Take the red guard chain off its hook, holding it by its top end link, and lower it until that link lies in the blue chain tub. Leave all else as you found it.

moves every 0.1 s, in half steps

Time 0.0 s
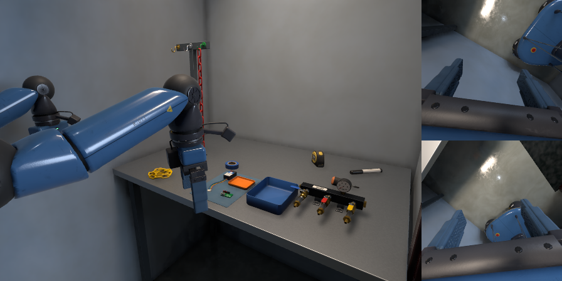C517 R488572373505600505532503405094e430528315 L380572427503600501468502405094e329538369

hold
B501500500
B504500501
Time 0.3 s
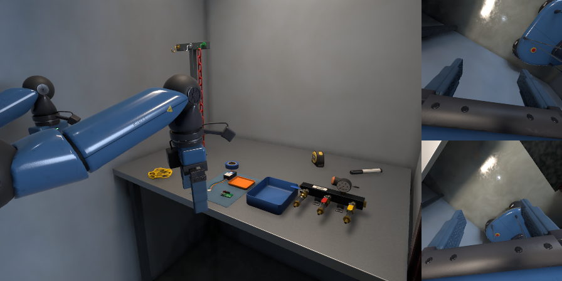C517 R488572373505600505532503405094e430528315 L380572427503600501468502405094e329538369

B508500502
B512500504
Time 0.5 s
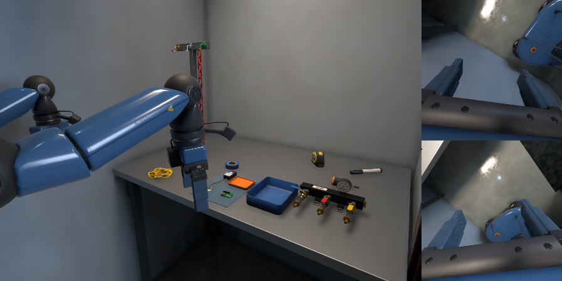C517 R489571375505600505532503405094e431528317 L380571428503600502468502405094e329538370

B516500505
B519499505
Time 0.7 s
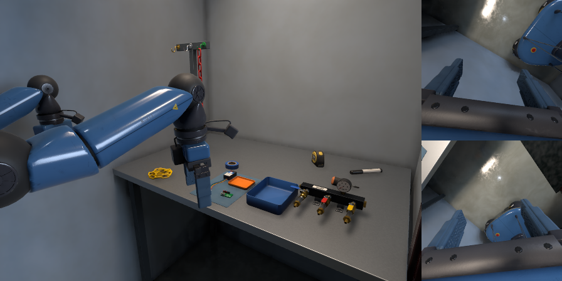C517 R491571378505600505533503406094e433528320 L381572431503600502469502405094e331538372

B523499506
B526500508
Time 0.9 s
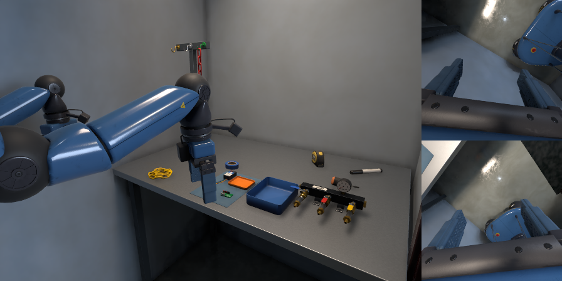C517 R493571384505600505534503406094e436528324 L384572435503600501470502405094e334538376

B528500508
R499500502 B530500508
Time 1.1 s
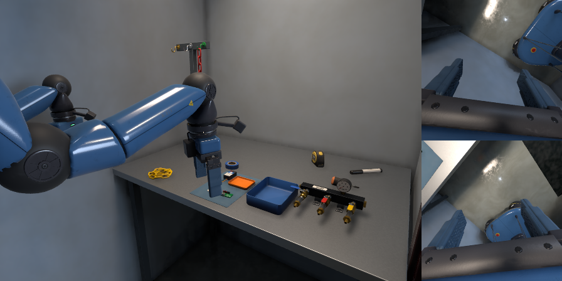C517 R496571390505600506535503406094e440528330 L386572440503600502471502404094e337538380

B532500509
B534499510
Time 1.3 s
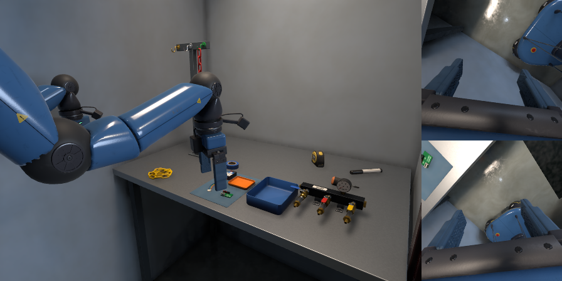C517 R500571398505600506536503407094e444528337 L389572446503600502473502404094e340538386

B534499510
B535500510
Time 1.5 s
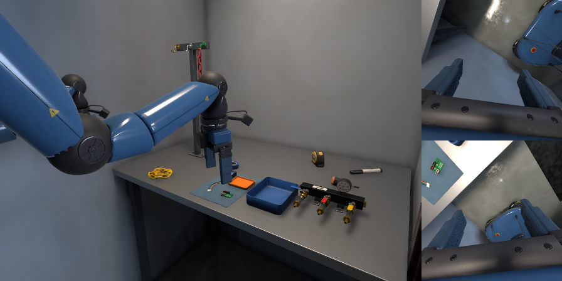C517 R503572406505600506538503407094e448528344 L392572453503600501474502403094e344538391

B535500510
B535499510
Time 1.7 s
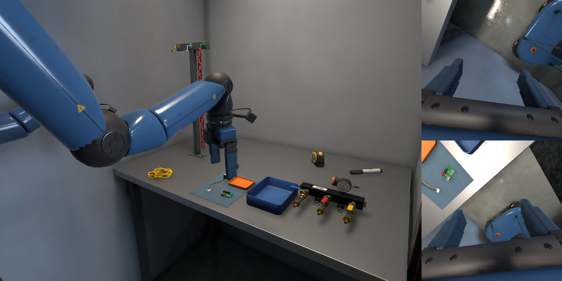C517 R507572414505600506539503408094e453528352 L394572460503600502476502403094e348538397

B534499510
B533500510
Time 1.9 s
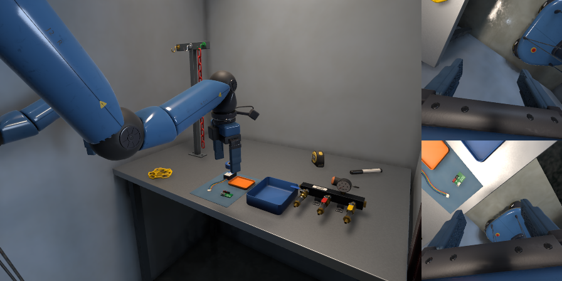C517 R510572423505600506541503409094e457528359 L397572466503600502477502403094e352538403

B531500509
B529500508
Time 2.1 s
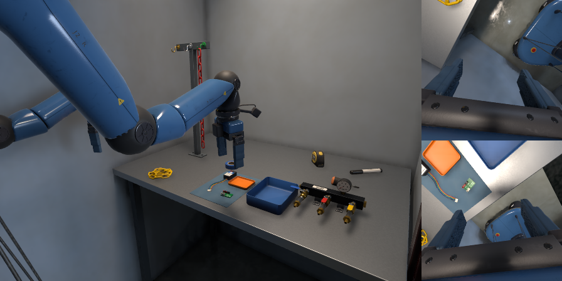C517 R513572431505600506542503409094e461528366 L399572472503600502478502402094e355538409

B526500508
B523500507
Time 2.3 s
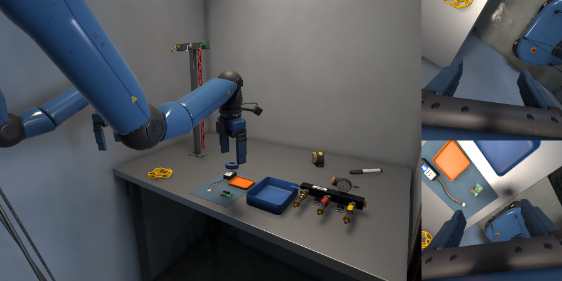C517 R515572437505600506543503410094e464528372 L401572478503600502480502402094e357538413

B520499506
B517499505
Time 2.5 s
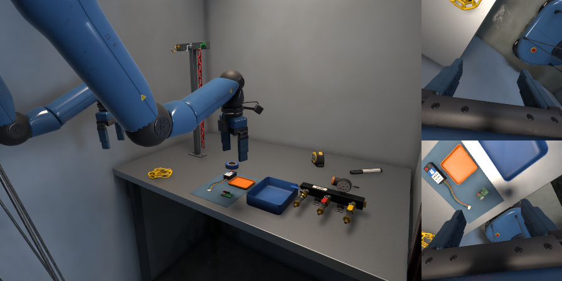C517 R517572442505600506544503410094e466528377 L402572482503600502481502402094e359538417

B514500504
B510500502
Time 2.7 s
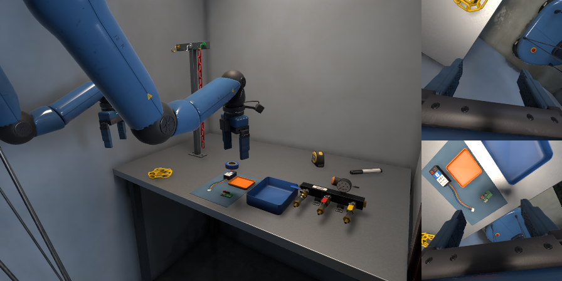C517 R518572446504600506544503410094e468528380 L403572484503600502481502402094e361538419

B505500501
hold
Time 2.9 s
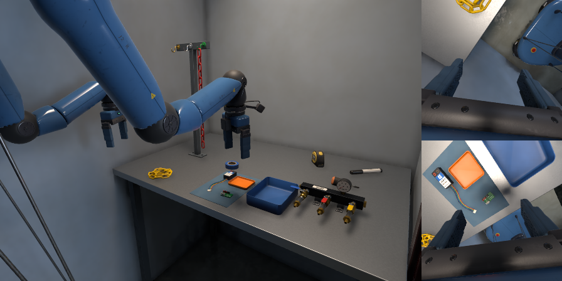C517 R519572447504600506545503411094e469528381 L404572486503600501481502402094e361538420

hold
hold
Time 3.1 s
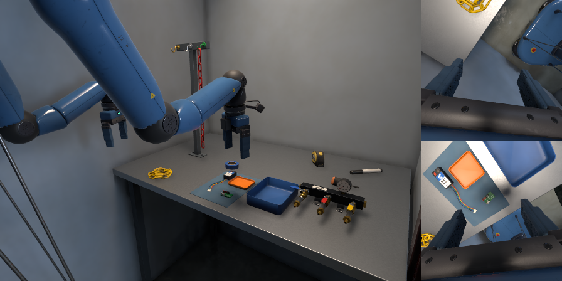C517 R519572447505600506545503411094e468528381 L404572485503600502481502402094e361538420

hold
hold
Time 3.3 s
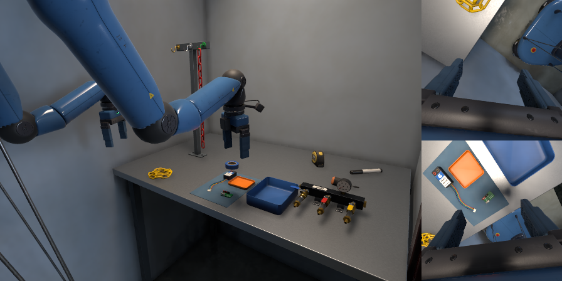C517 R518571447505600506545503411094e468528381 L404572485503600502481502402094e361538420

R493492511502510499500
R482480520509524498493
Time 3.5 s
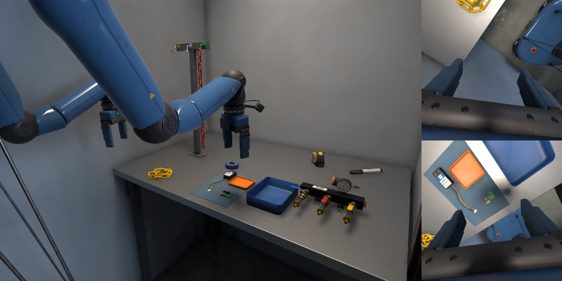C517 R518571448505600507542504409094e468528381 L404572485503600502481502402094e361538420

R467464530515540498500
R453448543519554497488
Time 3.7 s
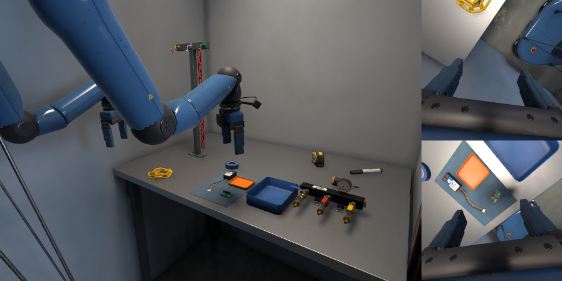C517 R515567451507599511528509404087e466529381 L404572485503600502481502402094e361538420

R444436555523562500500
R440430562526566503494
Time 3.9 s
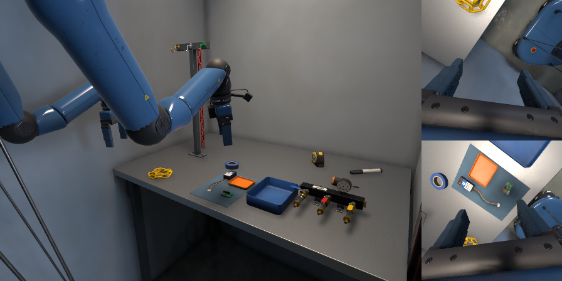C517 R509560457511598518505517402082e463529382 L404572485503600502481502402094e361538420

R439428566530568504500
R441428567531568506495
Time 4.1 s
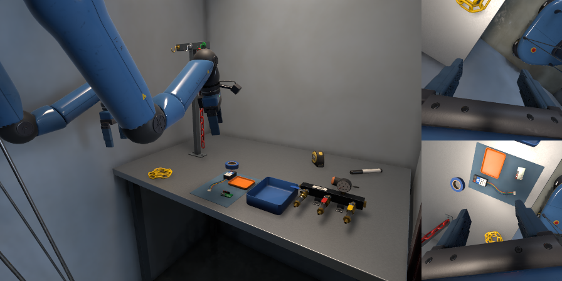C517 R502552464516595525480528406076e460529384 L404572485503600502481502402094e361538420

R441426567532566511500
R442424567534566513494
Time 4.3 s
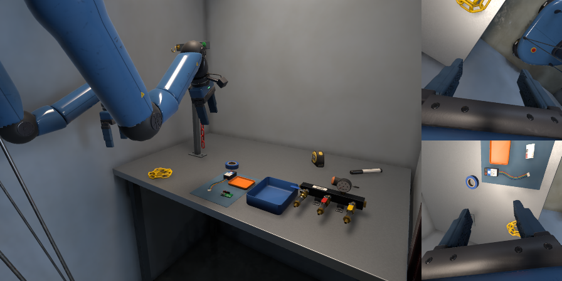C517 R495544472520593532456538419071e458528388 L404572485503600502481502402094e361538420

R444424570536564514500
R446422570535562516494
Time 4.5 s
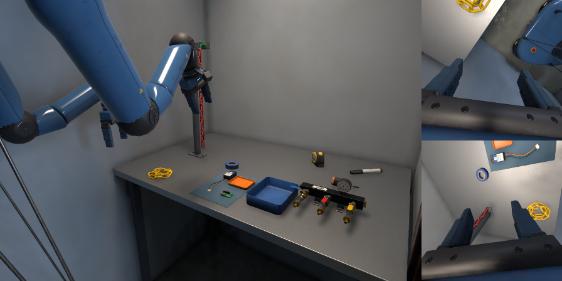C517 R489535479524589539436545438065e455526392 L404572485503600502481502402094e361538420

R449422573538560521500
R453422574540560521495
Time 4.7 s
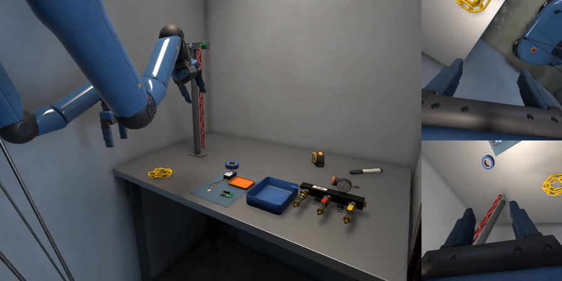C517 R483527488527585545420547461059e453523397 L404572485503600502481502402094e361538420

R457420575541558524500
R459418576541556525500
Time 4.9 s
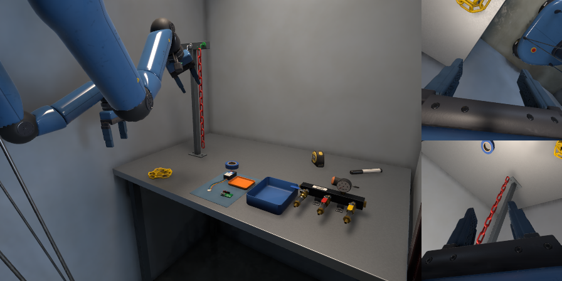C517 R478518496531580552411543488054e450519403 L404572485503600502481502402094e361538420

R467418578541552525500
R474420580541546525500
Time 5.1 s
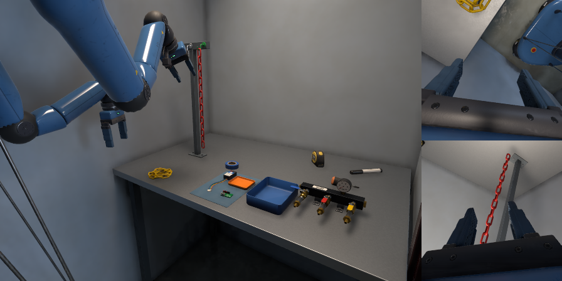C517 R474509505535575557407534512054e447514409 L404572485503600502481502402094e361538420

R485426577539542525500
R497432574535536524497
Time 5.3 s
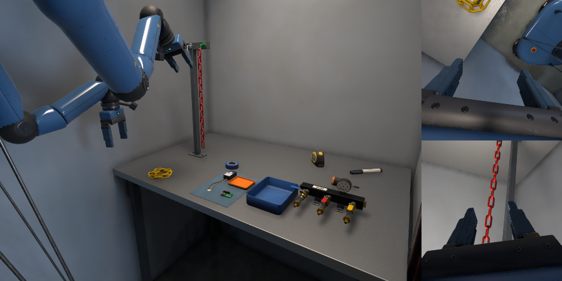C517 R472501514538569561408522532054e446508414 L404572485503600502481502402094e361538420

R510442563530528520500
R518454550524522517500
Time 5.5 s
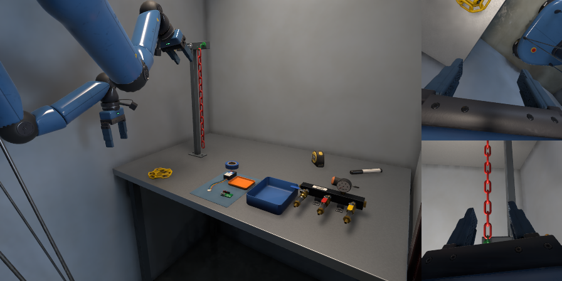C517 R473494521540565565411510544054e446503419 L404572485503600502481502402094e361538420

R518472534518516511500
R513484520512508508500
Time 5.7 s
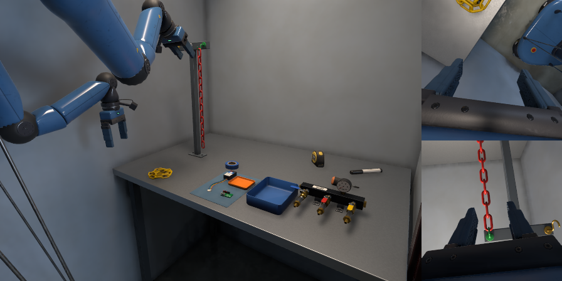C517 R475491525541563566414503551051e446499421 L404572485503600502481502402094e361538420

R508492508
hold
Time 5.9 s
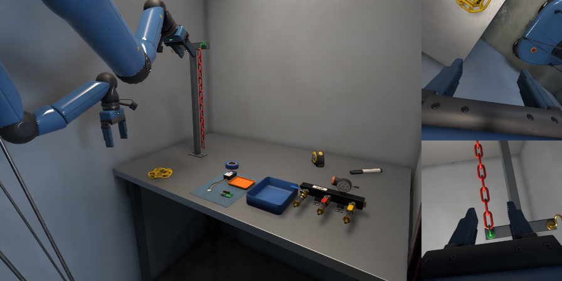C517 R476490527540562567414500552051e447499421 L404572485503600502481502402094e361538420

R501500498500500500500
hold
R501500502500500500497
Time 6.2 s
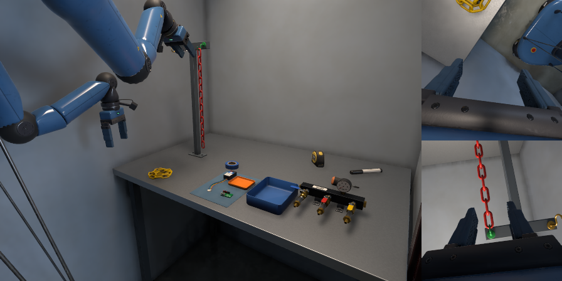C517 R476490526540562567414500552051e447499421 L404572485503600502481502402094e361538420

R511496511500502500500
R525492521500502500489
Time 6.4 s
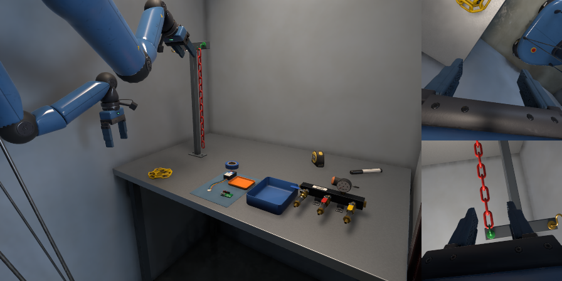C517 R477489528541562567415500552048e447497422 L404572485503600502481502402094e361538420

R535492530
R539492540
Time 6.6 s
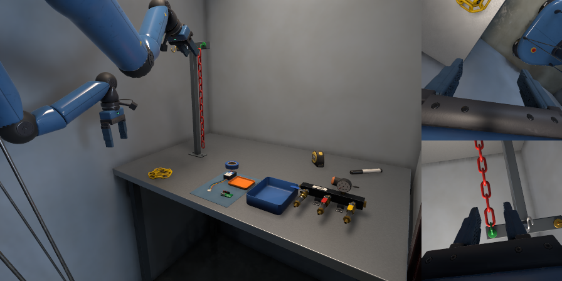C517 R481488531541562567415500553040e449494424 L404572485503600502481502402094e361538420

R537494539
R530496533
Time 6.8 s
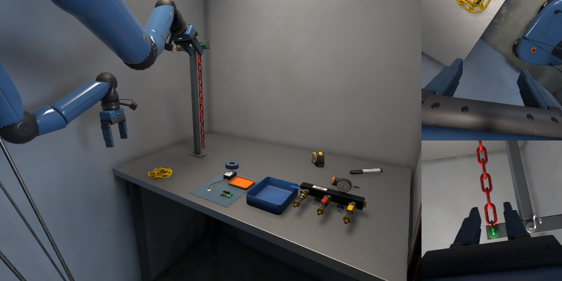C517 R485488536541562567415500553040e451489426 L404572485503600502481502402094e361538420

R519496522
R510498511
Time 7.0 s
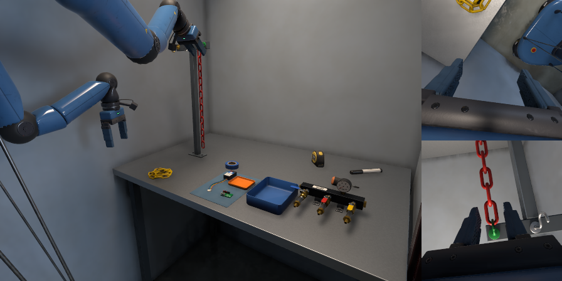C517 R488488538541562567415500552040e453485427 L404572485503600502481502402094e361538420

R503498505
hold
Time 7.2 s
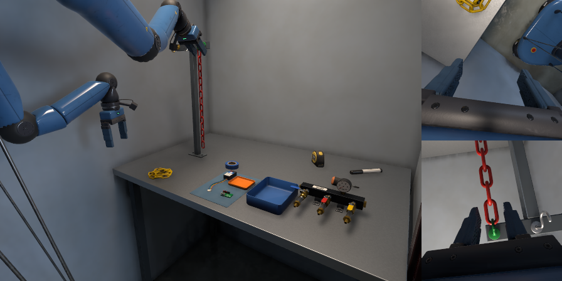C517 R488488539541562567415500552040e453485428 L404572485503600502481502402094e361538420

hold
R500500500500500500460
hold
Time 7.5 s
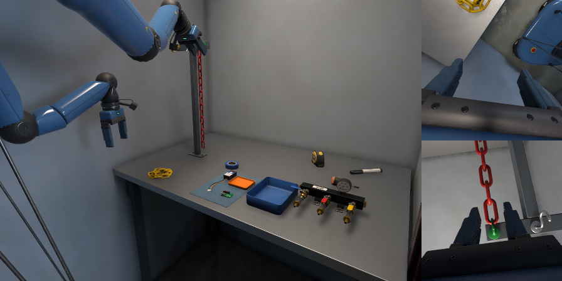C517 R488488539541562567415500552040e453485428 L404572485503600502481502402094e361538420

hold
hold
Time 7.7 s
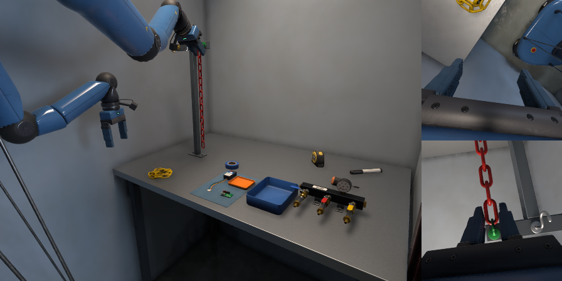C517 R488488539541562567415500552021e453484428 L404572485503600502481502402094e361538420

R499498498
hold
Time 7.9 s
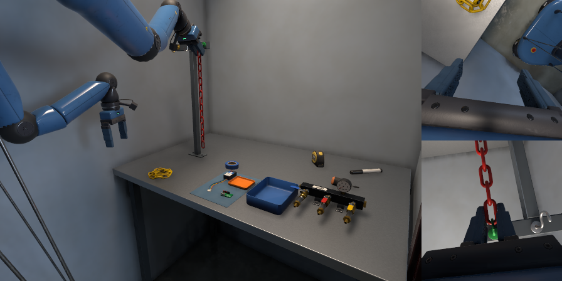C517 R488488539541562567415500552020e453485428 L404572485503600502481502402094e361538420

hold
hold
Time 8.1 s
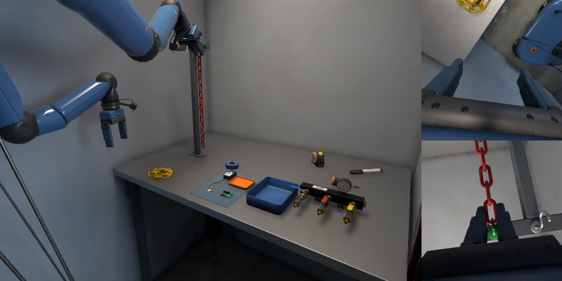C517 R488488539541562567415500552020e453485428 L404572485503600502481502402094e361538420

R500492500
R500486500
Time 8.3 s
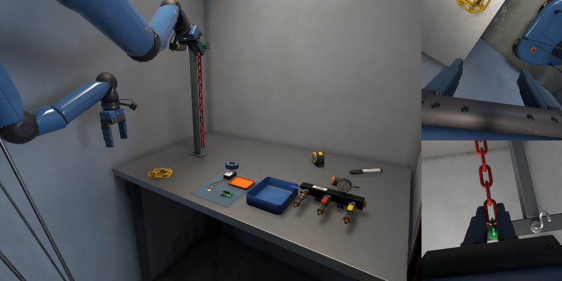C517 R488487539541562567415500552020e453484428 L404572485503600502481502402094e361538420

R497484497
R495482495
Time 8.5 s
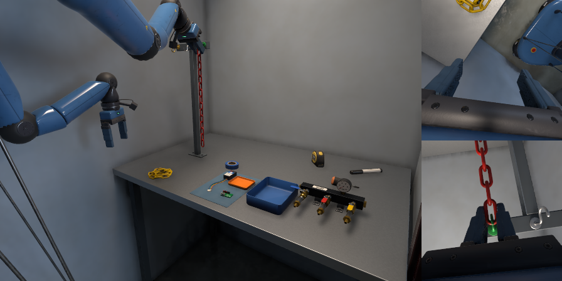C517 R488486539541562567415500552020e453484428 L404572485503600502481502402094e361538420

R494484492
R494488490
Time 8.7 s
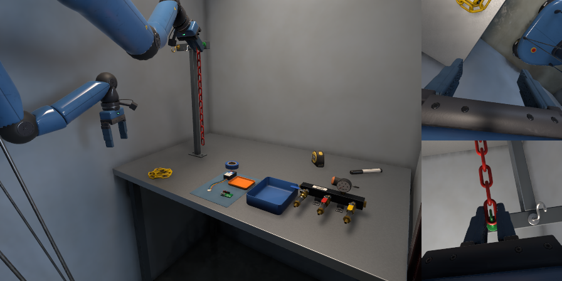C517 R487484538541562567415500552020e453484428 L404572485503600502481502402094e361538420

R491492487
R490492483
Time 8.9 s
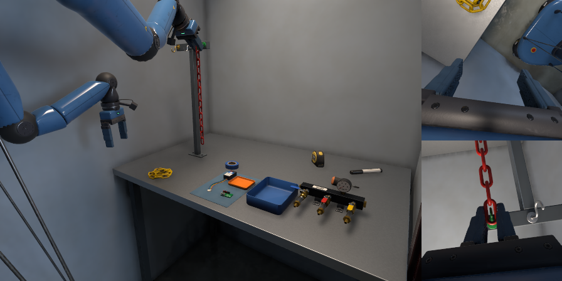C517 R486483537541562567415500552020e452485428 L404572485503600502481502402094e361538420

R490492477
R489490470
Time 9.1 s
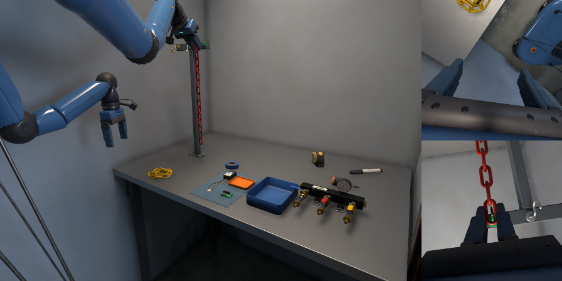C517 R485482534541562567415500552020e452487427 L404572485503600502481502402094e361538420

R492486461
R497484451498502499500
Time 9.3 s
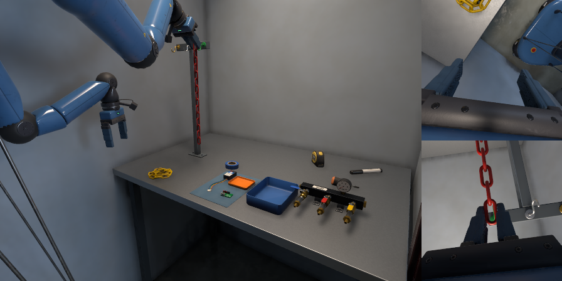C517 R484481530541562567415500552020e451490426 L404572485503600502481502402094e361538420

R503482443
R508482438500504500500
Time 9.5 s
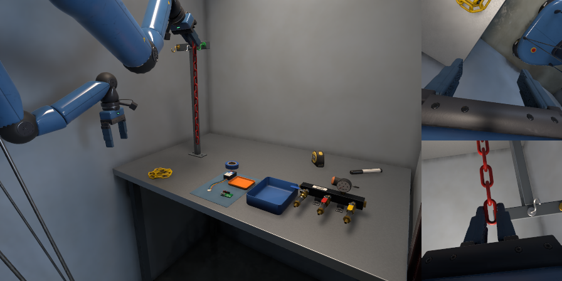C517 R484479524542562567415500553020e451493424 L404572485503600502481502402094e361538420

R516484432500504500500
R525486424498504499500
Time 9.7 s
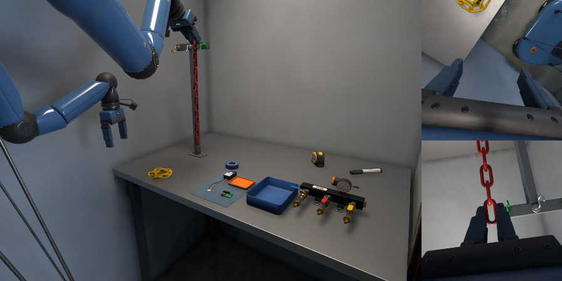C517 R486477517542562566416500554020e452497422 L404572485503600502481502402094e361538420

R536488419498506499500
R543490416
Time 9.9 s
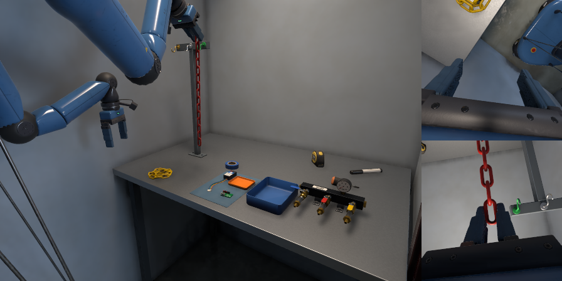C517 R489475508544562565417500555020e454500419 L404572485503600502481502402094e361538420

R550494414499506502500
R556496414498506501500
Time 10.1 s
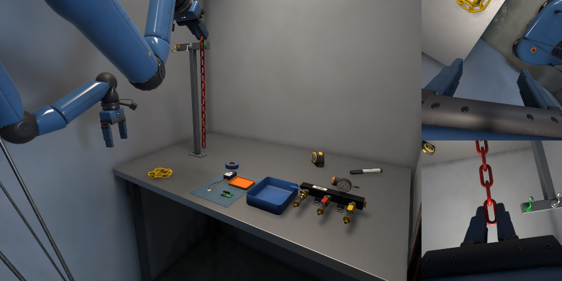C517 R494475498545562565418500557020e458504416 L404572485503600502481502402094e361538420

R565498414498506499500
R569500415500506500500
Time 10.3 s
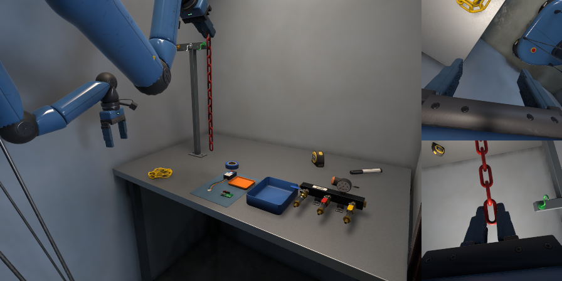C517 R501475489546562563419500559020e462506412 L404572485503600502481502402094e361538420

R570502417499506502500
R570506417498506501500
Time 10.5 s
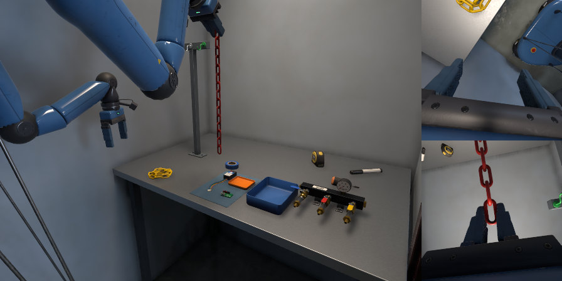C517 R509475480547562563420500560020e467509409 L404572485503600502481502402094e361538420

R571508422498506499500
R570510424500506500500
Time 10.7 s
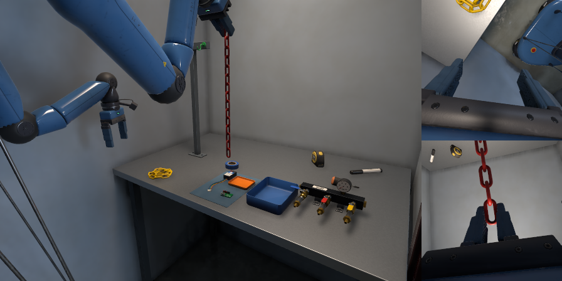C517 R517476471548563561422500562020e472511404 L404572485503600502481502402094e361538420

R566510425500506500500
R564514424498506499500
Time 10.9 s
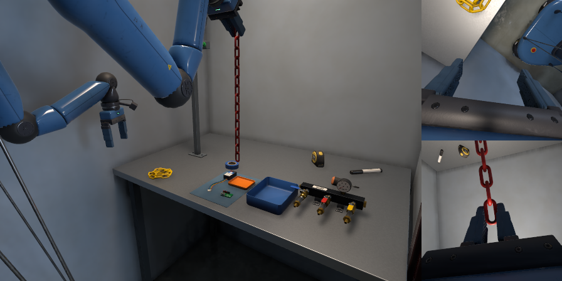C517 R524477463550563560423500564020e477513399 L404572485503600502481502402094e361538420

R561516427498506499500
R556518432500506500500
